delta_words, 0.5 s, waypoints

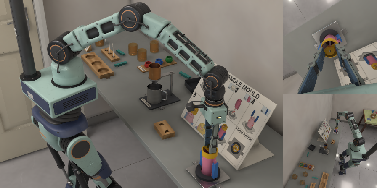R 234 924 1129, 0 100 -1, -25 1 97, 34. Base. Camera 1078, -1 53 85, 100 2 0

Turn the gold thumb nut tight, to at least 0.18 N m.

R up 7 tipaway 1 open 10 B500500500
